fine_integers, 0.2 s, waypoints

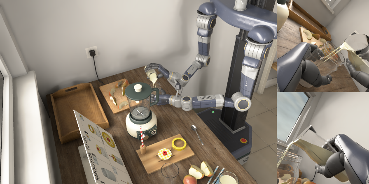R 538 -175 144, 89 -41 -21, 9 -28 96, 30, tips 16 21 123, 22 66 124, 4 67 125, -12 72 121, -27 82 110. L 541 -89 64, -5 -99 -14, -100 5 -1, 57, tips 15 -11 124, 21 -84 125, 5 -83 125, -13 -87 122, -27 -96 107. Base. Camera 1087 993 1067, -29 -71 -64, -90 43 -7
53767,-17539,14359,16857,8433,9602,3027,1606,2118,12297,2152,6633,12423,385,6658,12482,-1249,7203,12130,-2733,8237,10954,54107,-8891,6411,12669,-13450,11053,5738,1502,-1140,12379,2134,-8415,12479,467,-8343,12517,-1274,-8718,12160,-2749,-9560,10679,0,0,0

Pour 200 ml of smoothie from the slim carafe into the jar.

53767,-17536,14664,16645,8587,9374,1549,1957,6005,10903,2037,4477,11745,433,5563,12081,-1196,6724,12027,-2736,8282,10951,54122,-8867,6410,12665,-13435,11046,4260,1516,-5158,11396,2085,-6560,12359,421,-7260,12331,-1269,-8090,12086,-2808,-9393,10753,0,0,0
